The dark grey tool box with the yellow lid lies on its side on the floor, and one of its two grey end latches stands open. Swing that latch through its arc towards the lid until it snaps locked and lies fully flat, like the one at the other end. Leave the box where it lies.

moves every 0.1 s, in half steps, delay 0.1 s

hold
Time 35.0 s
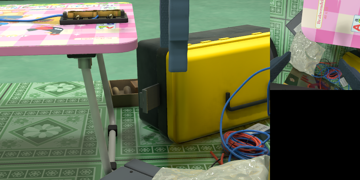C519 R513543412500600499498501600128e522405376

hold
hold
R500498500e498498500
Re498500502
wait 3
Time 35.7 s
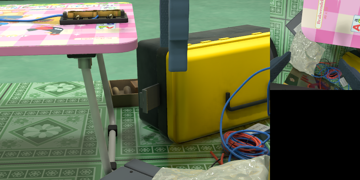C519 R513543412500600499498501600128e521405376

hold
hold
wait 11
R502504516508506499460
R506508534518510498460
R511510543524514499460
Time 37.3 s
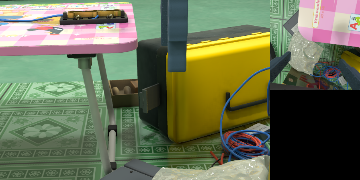C519 R514543414501600503501497600128e521405376

R511506549526516503500
R511502549525514505500
R513500545523512506460
R510500539519512506460
R505500530513508507460
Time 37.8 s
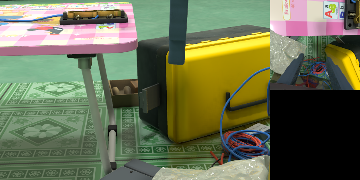C519 R517545426499597525514475596048e523406377

R502500516506504503460
R500500504502502502481
hold
hold
R500502500
R500512500e500512500
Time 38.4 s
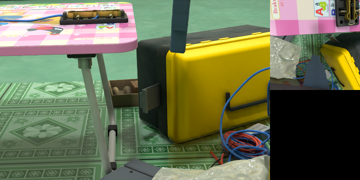C519 R517545429497596529518472594000e525407377

R500526500e500526500
R500538500e500538500
R500548500e500548500
R500548500e500548500
R500540502e500542500
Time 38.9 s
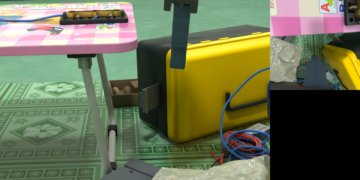C519 R517553429497596529518472594000e525415377

R500534502e500536500
R500530500e502530502
R500536500e500536500
R500538500e500538500
R500536500e500536500
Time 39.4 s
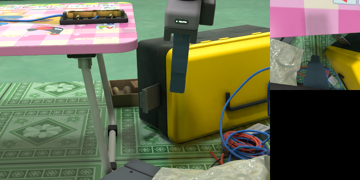C519 R517563429497596529518472594000e525426377

R500532502e500534500
R500534500e500534500
R500532500e500532500
R500528500e500528502
R500520500e500518502
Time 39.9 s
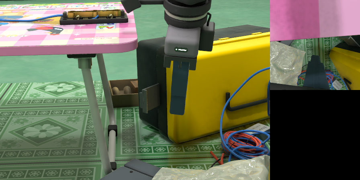C519 R517573429497596529518472594000e525435377

hold
hold
hold
hold
hold
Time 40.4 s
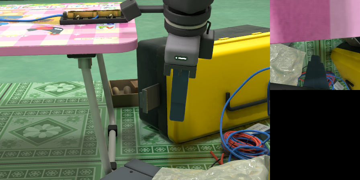C519 R517575429497596529518472594000e525438377

R493500513507498507500
R487500528516494514500
R482494536520492520500
R476486543521492524500
R471480545521492526500
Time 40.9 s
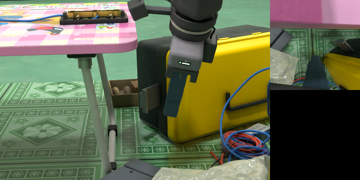C519 R514574436485591539518463591000e528439377

R469478546523492528500
R469476546523492528500
R467476548523494526500
R465482552523494526500
R464488554523494526500
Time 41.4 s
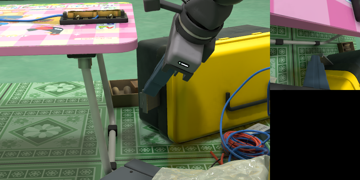C519 R505568449461574555523450584000e534445377

R465502552518496522500
R467514548514498517500
R474522537509500509500
R482524524506502503500
R498522502504504498500
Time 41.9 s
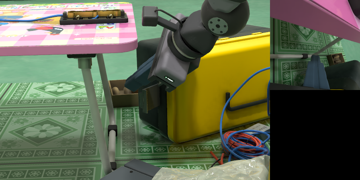C519 R496571461449560562529444578000e535465372

R514522482501508494500
R523518473499512490500
R531520469499512488500
R537518472497514488500
R542516477495514487500
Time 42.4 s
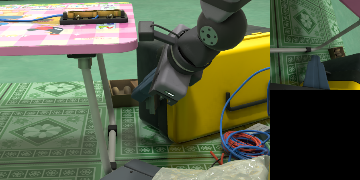C519 R501575456458562567531440574000e533464372

R537510488497512488500
R532500499499510490500
R526500501499508492500
R518500502499506494500
R510500501
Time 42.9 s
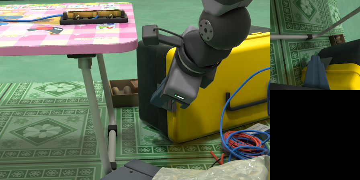C519 R510576453471566569532439572000e533459374

hold
hold
hold
R493498495
R489492487
R492478479500498500500
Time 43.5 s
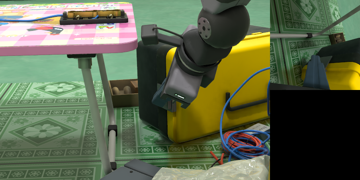C519 R510576453472567569533439572000e533458374

R499460470502496500500
R508446463502492502500
R511438457502488502540
R513434452504488504540
R513436452504490504540
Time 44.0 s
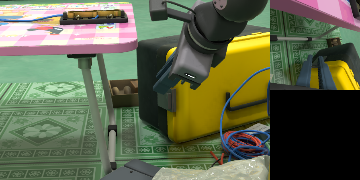C519 R511563443467565568528438573030e534443378

R512444459502492504540
R507456467502492502540
R504476481502494502540
R501494494500498502533
hold
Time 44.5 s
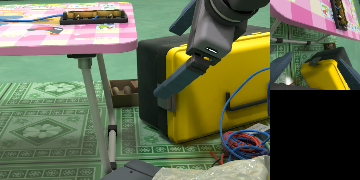C519 R514551435462563568525436573128e540430378

hold
hold
hold
hold
hold
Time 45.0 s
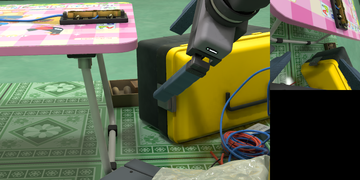C519 R514551435462563568525437573128e540430378

hold
hold
hold
hold
hold
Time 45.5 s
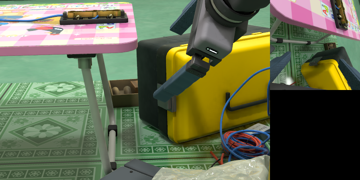C519 R514551435462563568525437573128e541430378

done
